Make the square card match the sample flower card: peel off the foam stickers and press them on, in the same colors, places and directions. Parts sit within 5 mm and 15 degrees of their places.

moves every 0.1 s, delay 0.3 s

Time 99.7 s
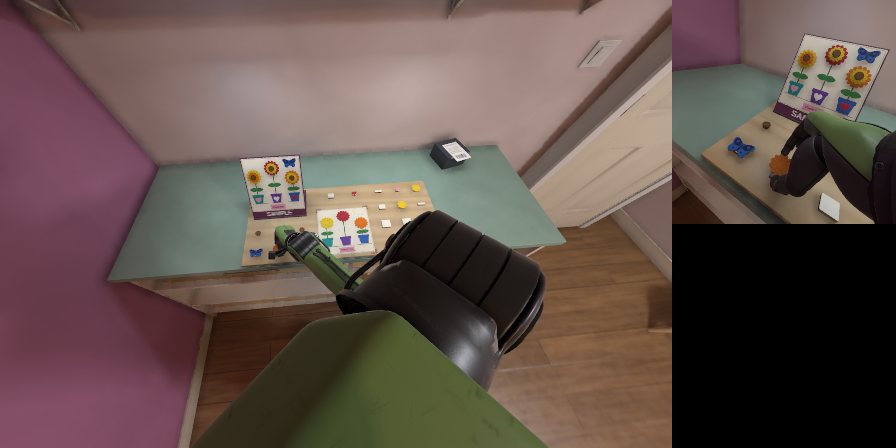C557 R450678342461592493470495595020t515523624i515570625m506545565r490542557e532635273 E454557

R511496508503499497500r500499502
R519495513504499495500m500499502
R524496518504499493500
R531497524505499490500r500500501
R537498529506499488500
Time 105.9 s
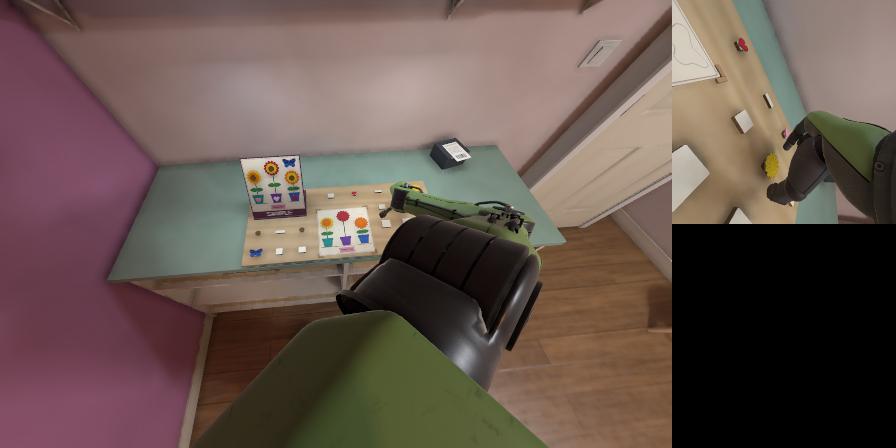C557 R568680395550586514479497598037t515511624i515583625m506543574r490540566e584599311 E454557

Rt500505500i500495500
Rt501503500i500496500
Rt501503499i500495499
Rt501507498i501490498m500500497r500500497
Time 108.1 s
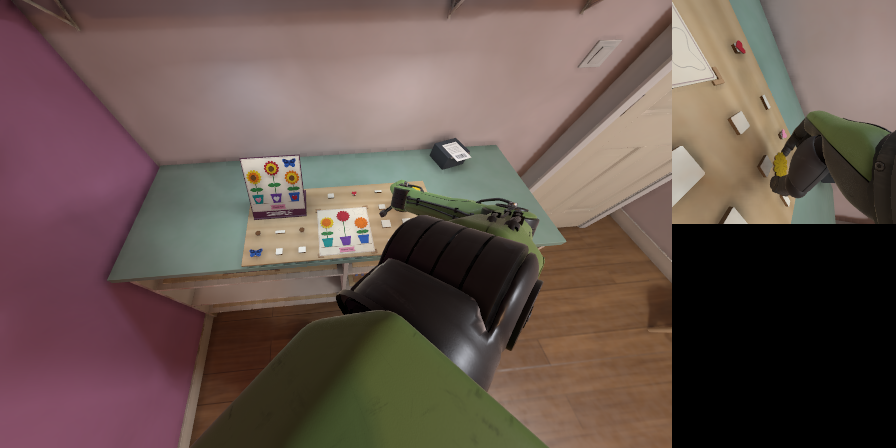C557 R568677395550585515478496598021t515522624i515570625m506544566r490542559e585597312 E454557

R493498498500499500500t499504500i500495500
R485496497500498501500t499503500i500496500m500500501r500500501
R477496495500498502500t500503500
R470496493500498503500
R461497491499498505500t501504499m500500501r500500501
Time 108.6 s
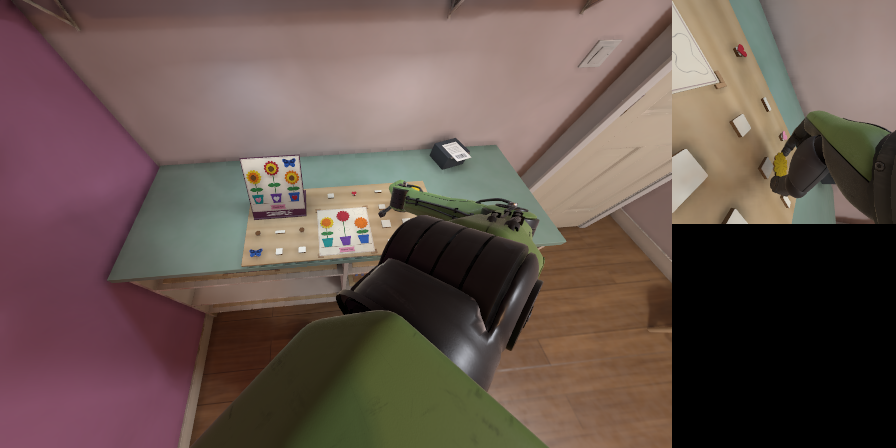C557 R566677394550586515477496597021t514521624i515570626m506544566r490542559e585597312 E454557

R454498490499498507500
R451499489499499509500
R450499489499499510500
R450500489499500510500
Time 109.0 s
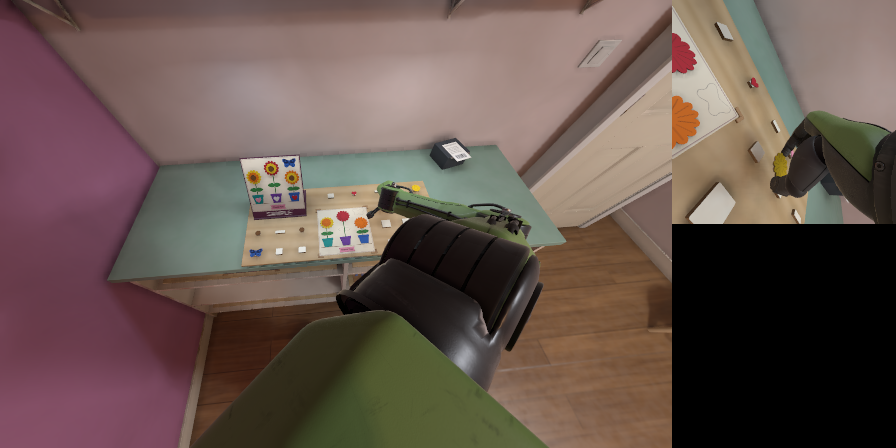C557 R551676391544589516475495597021t515521624i515570626m506544567r490542560e583600311 E454557

R450500489498500511500
R452501490498500511500t500503500m500500501
R454503491497501510500r500499501
R462507492497502509500
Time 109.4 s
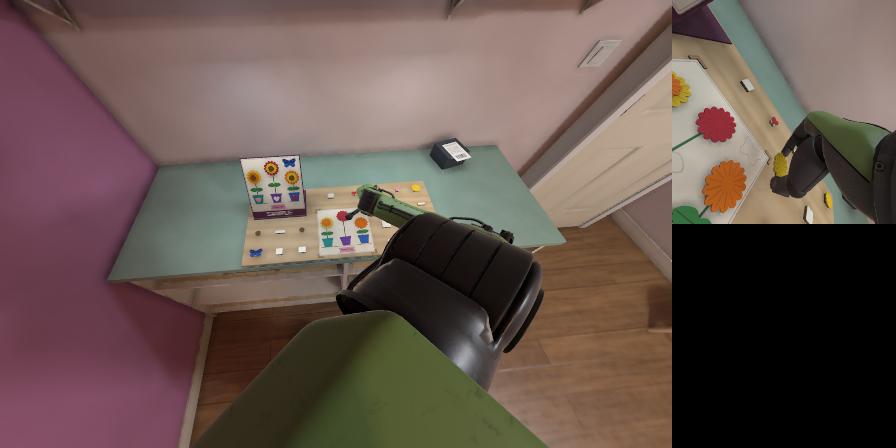C557 R529675386530594514475494597021t515521624i515570626m506544568r490542560e575610308 E454557

R472510494497502507500
R483512496497502504500
R490512498497502502500
R496508499498502501500
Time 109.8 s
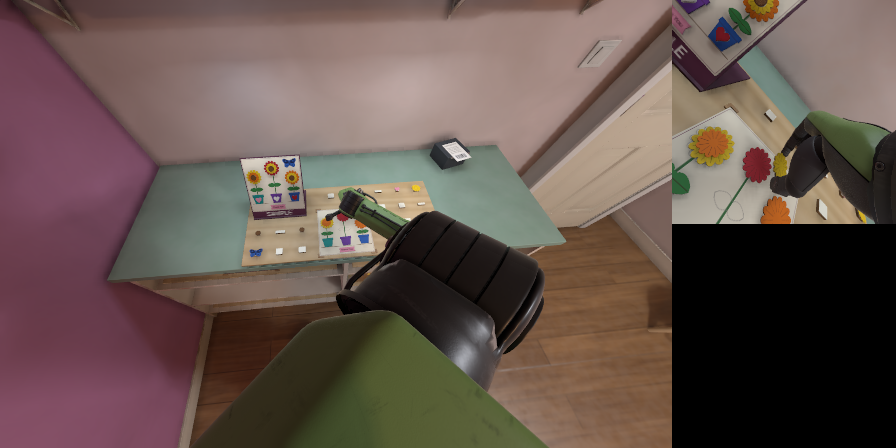C557 R511677383517598510478494597021t515521624i515570626m506544568r490541561e564619305 E454557

hold
hold
hold
R500501499t499502500i500498500
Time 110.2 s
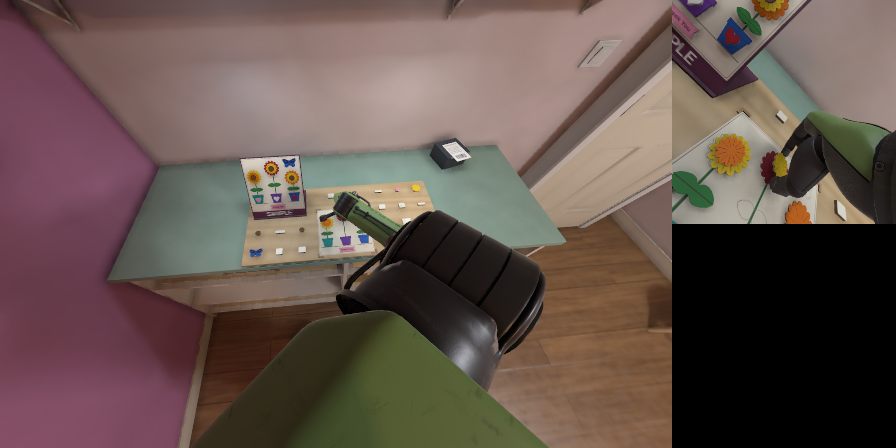C557 R508682382515599506481497598021t515521624i515570626m506544568r490541561e558622304 E454557

R500502500t500501500i500499500
Rt500498500i500501500
R499499499t500497500i500503500
R500494496501499500500t500496500i500504500
R501490494t500496500i500507500m500500501r500500501
R501492496t501498500m500500503r500500503
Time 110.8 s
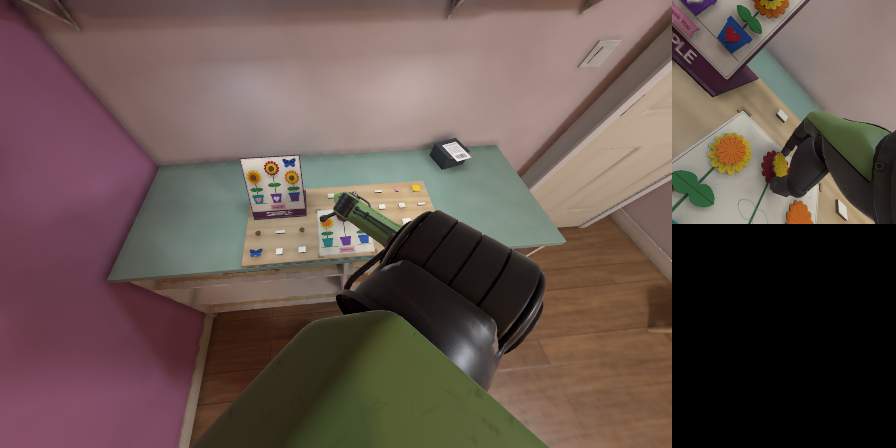C557 R508682382514599506481497598022t514520624i515571626m506544568r490541561e558622303 E454557

Ri500503500m500500504r500499504
Ri500500499m500500504
Rr500500502
R500500498499500499500
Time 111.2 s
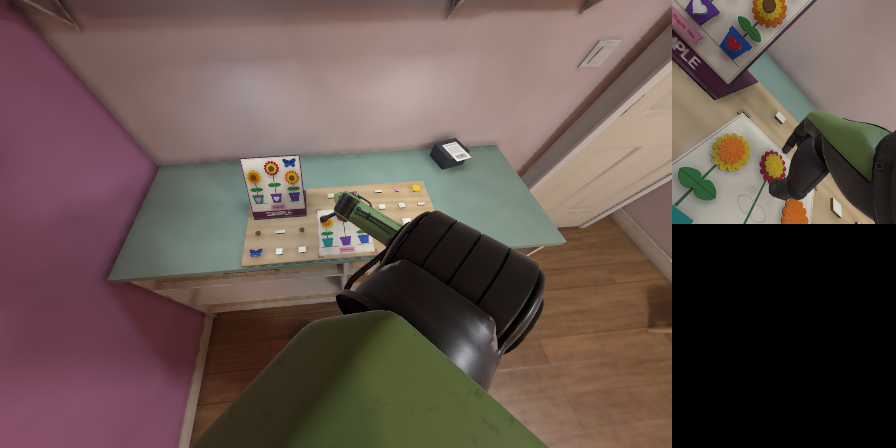C557 R508679380514599507480496598030t514516624i515577626m506544570r490541562e560622303 E454557

R501501488496500496500m500500501
R501502480494500493500
R501506485494501495500
R500510494
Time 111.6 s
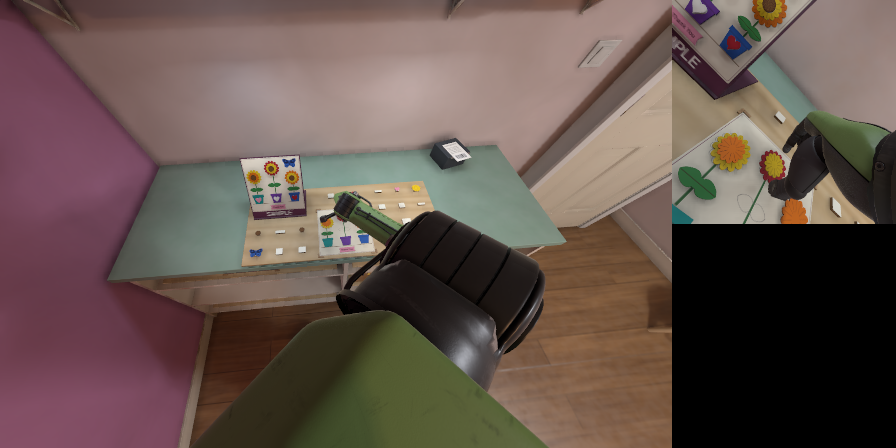C557 R508679380515599506480497598030t515516624i515577625m506544573r490540566e560622303 E454557

R500508499
R500505499499500500500
Ri501501501
hold
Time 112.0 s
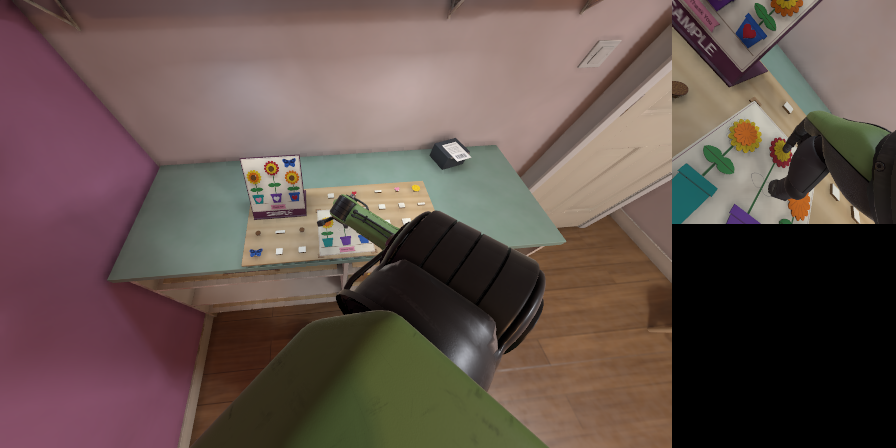C557 R508681374521598499481505598030t515516624i515577625m506544574r490540566e559623301 E454557

R501504500t500496500i501506501
R501496499500500499500t500495500i501507501
R502489500501499498500t500496500i501509501
R511487507503497496500i500503500
R523490513504496492500i500499499
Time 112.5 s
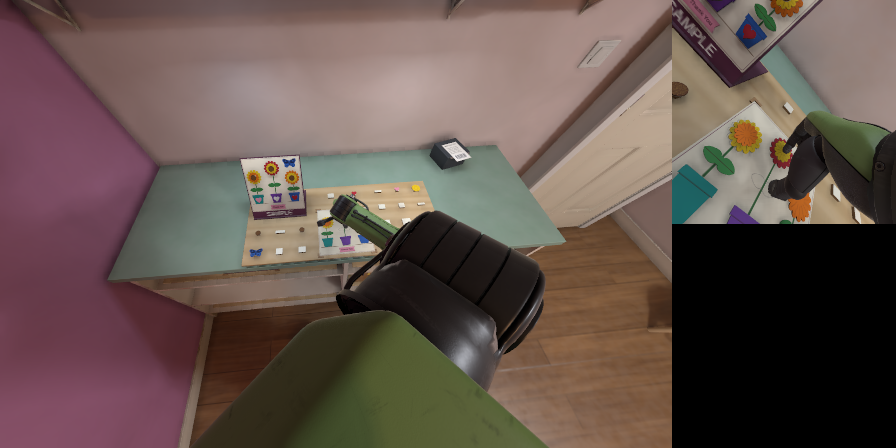C557 R508681375521598500481504598030t515515624i515577625m506544574r490540566e558623302 E454557

R534494518504495489500
R542498523504495487500
R545500526503495487500
R545500526503495488500
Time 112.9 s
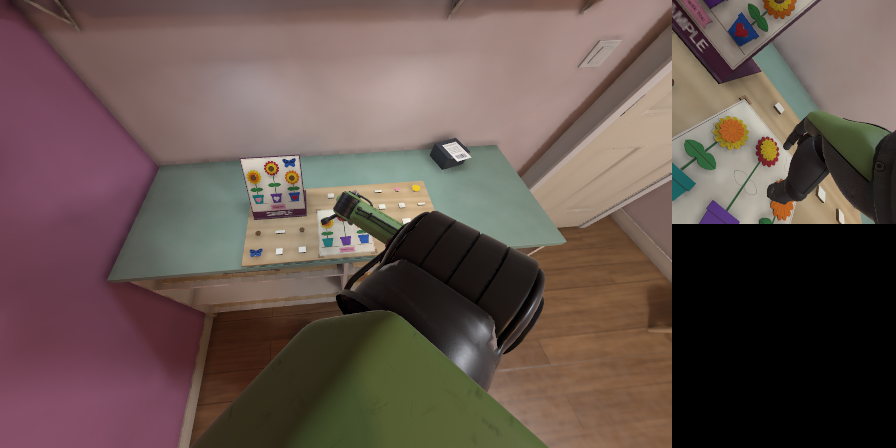C557 R514676377527596504477502597037t515511624i515583626m506544574r490540566e563620303 E454557

R546500525503496488500
R546499525502497489500
R546499526502497490500
R546500526502498491500
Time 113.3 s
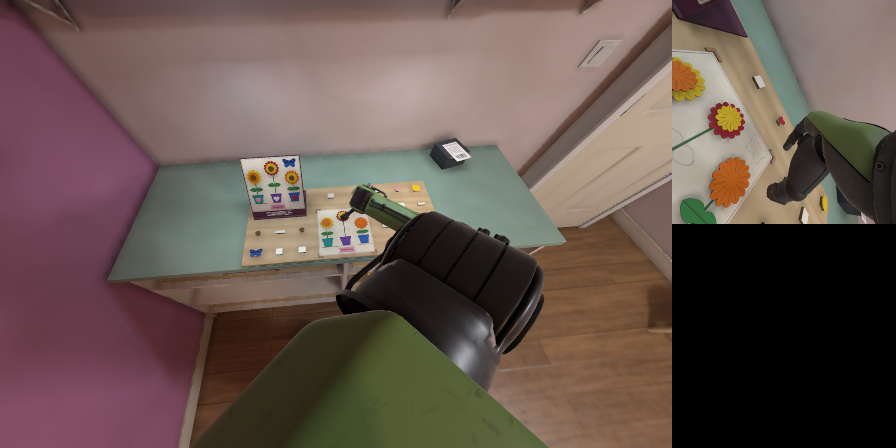C557 R533676388544589511470503595037t515511624i515582625m506544574r490540566e571613308 E454557

R547500526502498492500
R546499526502499493500
R547499525503499495500
R546500524503500497500
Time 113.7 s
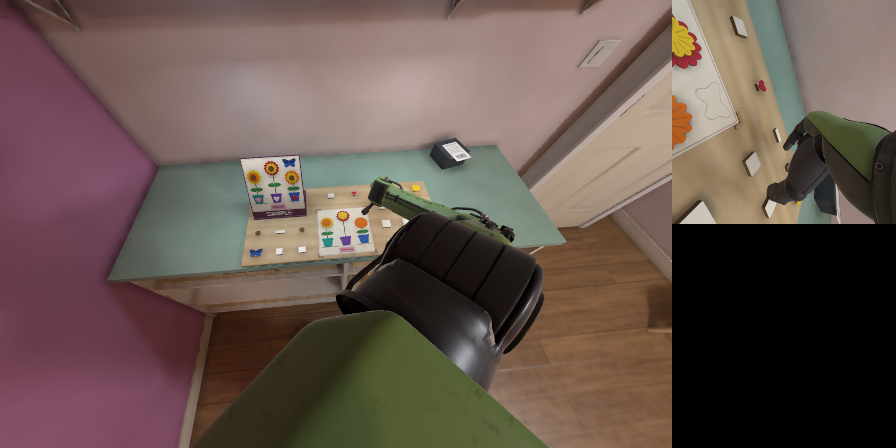C557 R553676399556581516467504594037t515511624i515582625m506544574r490540566e575607313 E454557

R542501523503501499500
R535503519503502501500
R526505514503502503500
R518506509503501504500
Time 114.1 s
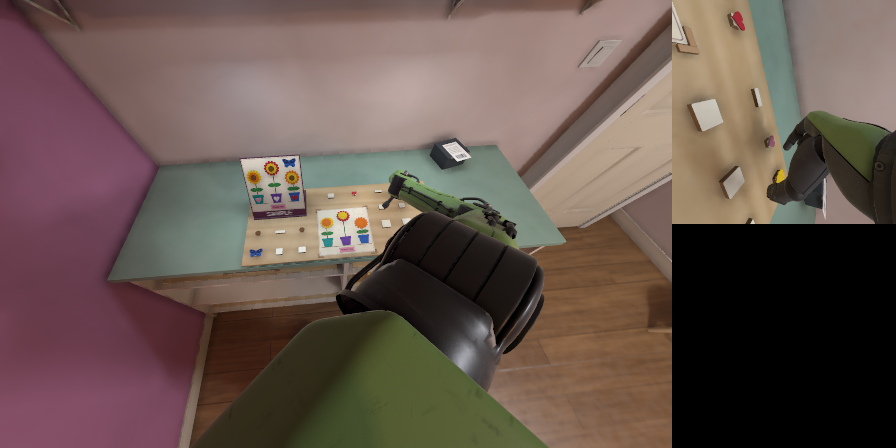C557 R574677410563576519466504594037t515511624i515582625m506544574r490540566e575603317 E454557

R509504504502501503500
hold
R500499501
hold
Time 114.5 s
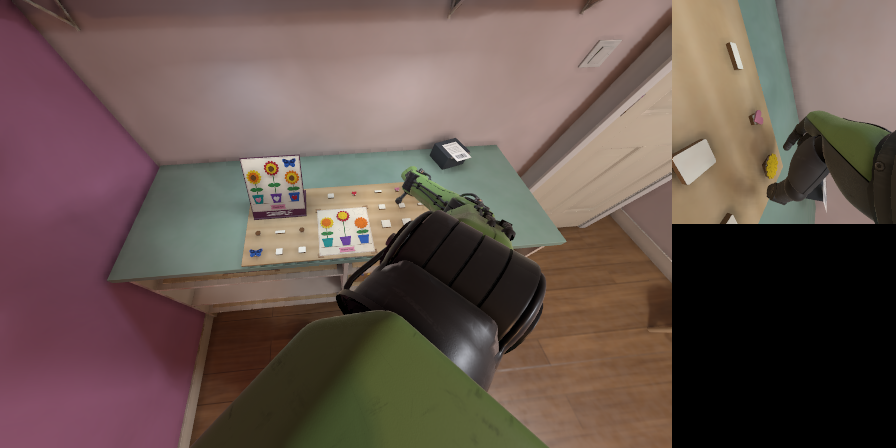C557 R586680416560577521469499595037t515511624i515582625m506544574r490540566e570603321 E454557

hold
R500507500500500501500t500504500i500496500
R500513500500501503500t500512500i500488500
R500510500i500488500
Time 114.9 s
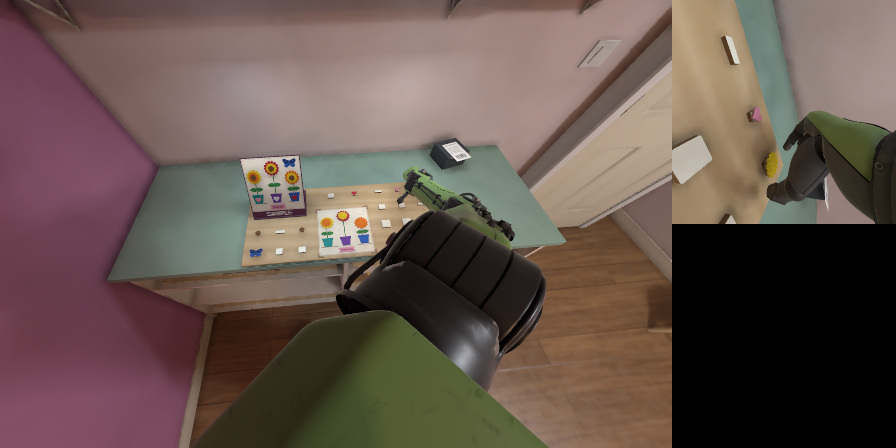C557 R587680417560577521469498595037t515511624i515582625m506544574r490540566e570603322 E454557

Rt500506500i500493500
Rt500503499i500497499m500500499
Rt501507499i501493499m500500497r500500497
R500500500t501506499i501494499
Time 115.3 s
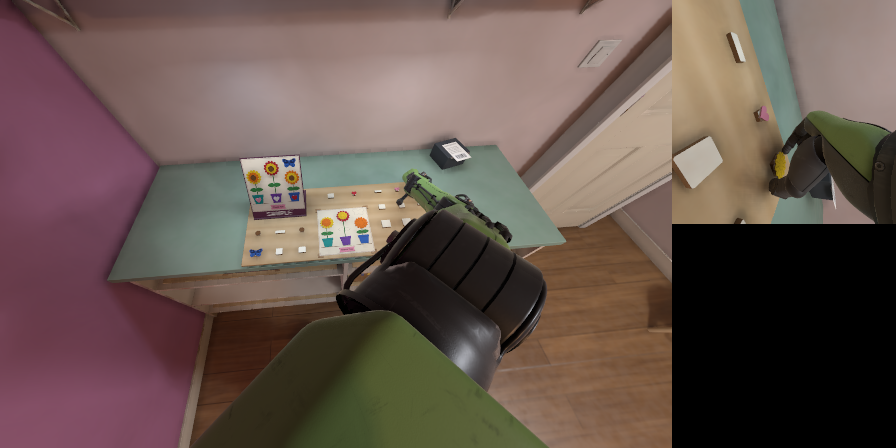C557 R586684417558579521470497595023t515520625i515573625m506544574r490540566e566605323 E454557

Rt500506499i500493499m500500497r500500497
Rt500507499i500493499m500500497r500500497
R500499500i500492499m500500497
R500498500t501508499m500500497r500500497
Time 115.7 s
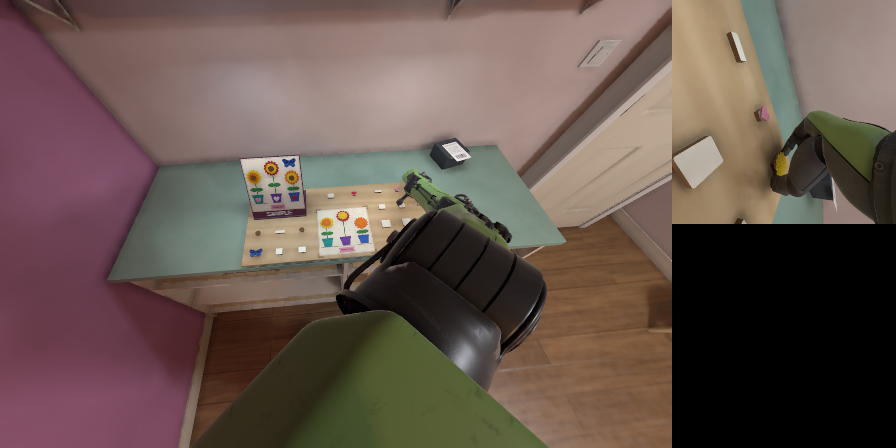C557 R586684417558579521470497595020t515522624i516570625m506544572r490540563e565605323 E454557

R500497500500500499500t501509498i501491498m500500497r500501497
Rm500500497
R500497499t500510498i501490498m500500497r500501498
Rm500500497r500501498
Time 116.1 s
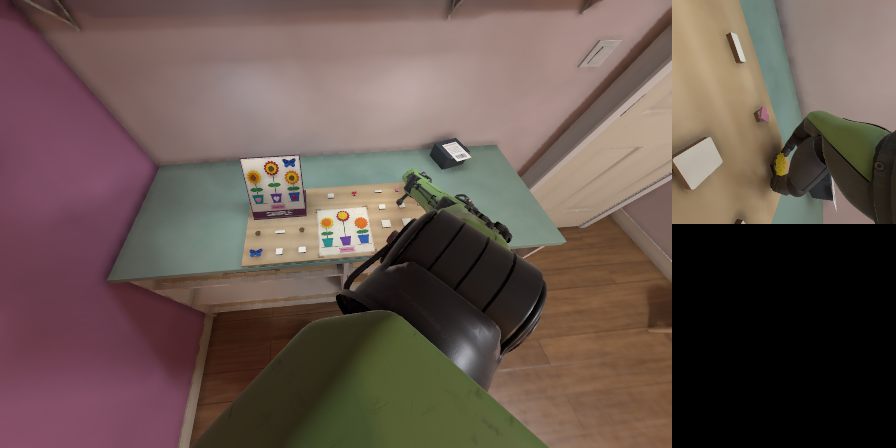C557 R586683417558579521470497595020t515522624i515570625m507544568r490541560e566605323 E454557

R500498500t500511498m500501498
R499496500500499499500r500501499
R499493500500499498500i502489498m500501499
R500490499500499498500
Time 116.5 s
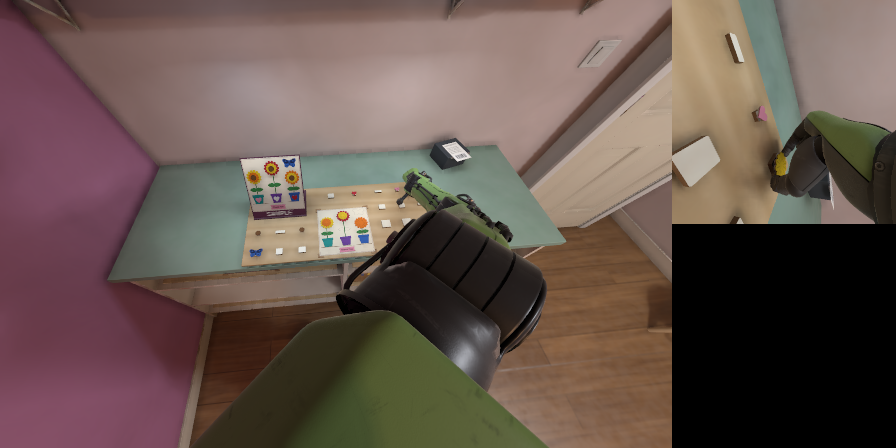C557 R587682417558579521470497595020t515523624i515570625m507544564r490542557e567605322 E454557

R500489499500499498500t501511498i502488497
R500492500
hold
R500500500500500500500
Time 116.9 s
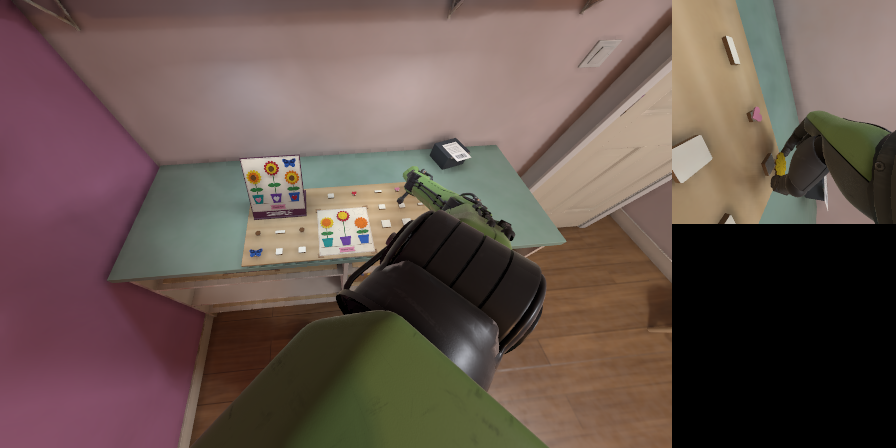C557 R587679417560577522468498595020t514523624i515570625m507545563r490543556e570603321 E454557

Rt501513497
R499500499t501512498i501489498
R493498496499499499500t501510498i501492498
R487497492498497498500t501508499i501493499
R480496486498496498500t501506499i501494499m500500501
